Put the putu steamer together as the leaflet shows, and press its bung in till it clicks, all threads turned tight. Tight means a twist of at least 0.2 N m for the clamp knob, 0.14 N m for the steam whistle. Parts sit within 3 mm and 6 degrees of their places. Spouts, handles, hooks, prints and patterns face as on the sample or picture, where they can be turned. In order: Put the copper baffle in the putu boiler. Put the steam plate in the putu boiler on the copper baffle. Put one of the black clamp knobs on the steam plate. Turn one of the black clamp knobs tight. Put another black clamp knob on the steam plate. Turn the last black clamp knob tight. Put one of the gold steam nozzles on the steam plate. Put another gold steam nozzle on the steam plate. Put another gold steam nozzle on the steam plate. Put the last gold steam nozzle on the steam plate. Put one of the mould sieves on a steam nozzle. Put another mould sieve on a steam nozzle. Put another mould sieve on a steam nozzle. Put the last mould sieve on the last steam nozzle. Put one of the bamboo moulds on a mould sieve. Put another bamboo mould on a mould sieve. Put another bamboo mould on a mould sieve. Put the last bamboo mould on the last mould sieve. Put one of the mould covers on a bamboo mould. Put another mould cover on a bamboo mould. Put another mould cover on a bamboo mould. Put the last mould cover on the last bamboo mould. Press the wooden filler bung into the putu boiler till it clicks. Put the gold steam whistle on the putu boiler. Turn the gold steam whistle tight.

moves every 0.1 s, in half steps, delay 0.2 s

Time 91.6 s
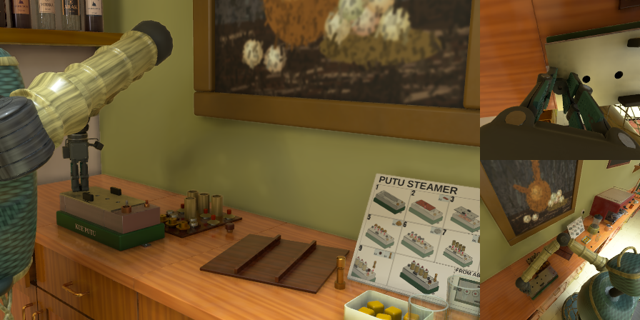C510 R367600673501600500538500407022e442488595

hold
R500500500500508500504
R500500500500520500500
R500500500500534500500
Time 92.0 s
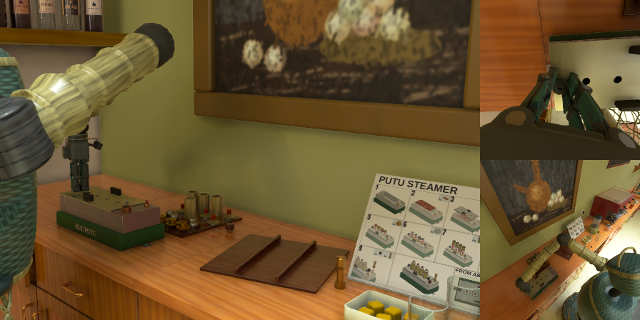C510 R367600673500600500546500411022e443489595

R500500500500544500500e487486501
R500500500500540500500
R500500500500530500500
R500500500500518500500
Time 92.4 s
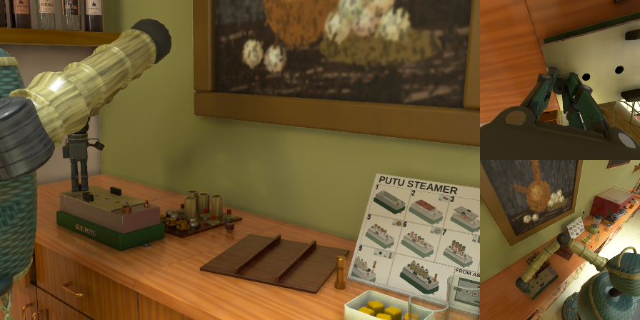C510 R367600673500600500529500404022e441486595

hold
hold
R500500500500504500514
hold
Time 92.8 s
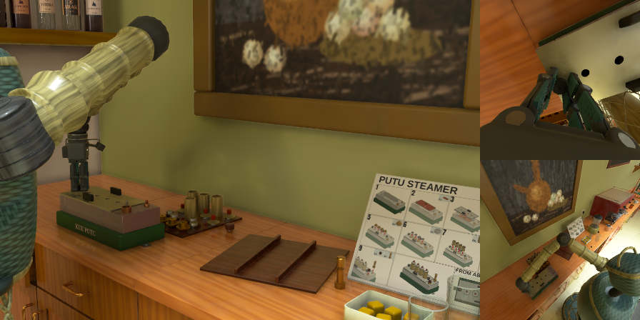C510 R367600673500600500513500401022e439484595

hold
hold
R500500500500498500500
R500500500500480500500e508512502
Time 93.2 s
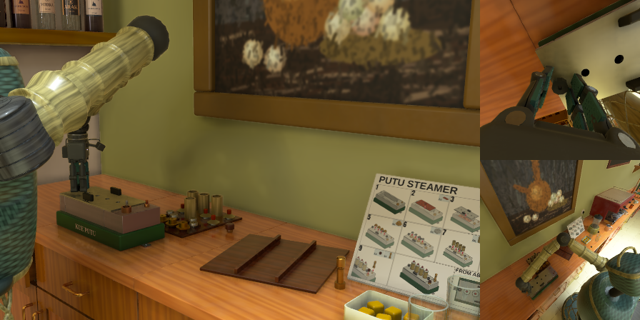C510 R367600673500600500512500401036e439484595

R500500500500460500500
R500500500500436500500e522528502
R498500499500418500500
R500500500500410500500e527536501
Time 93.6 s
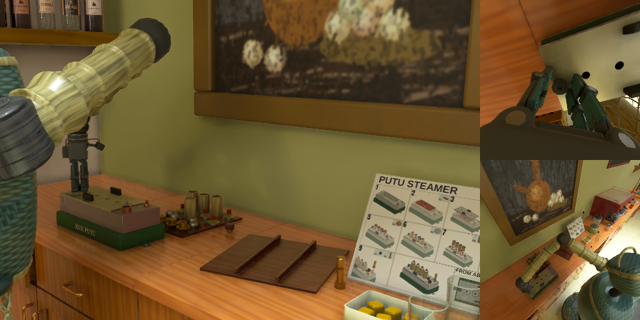C510 R368600673500600500526500404036e441486595

R500500500500410500500
R500502500500426500500e518528501
R500500500500448500500
R498500499500472500500
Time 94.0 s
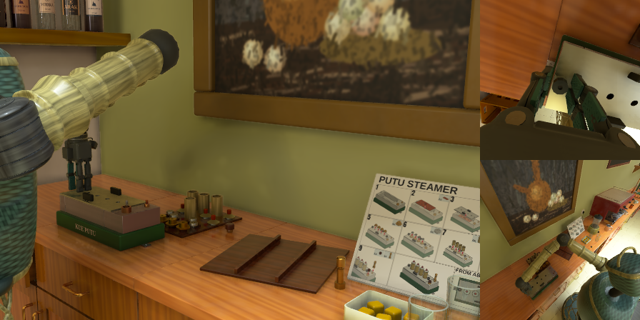C510 R367600673501600500579500439036e446493596

hold
hold
R500500500
R500498500
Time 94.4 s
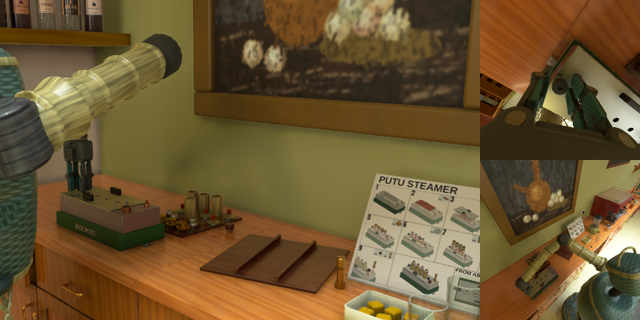C510 R367600673501600500592499461036e447496596

R500488500
R501472498e508492494
R507450491500498500500
R518438480500496500505
R541456455500492500500e551464458
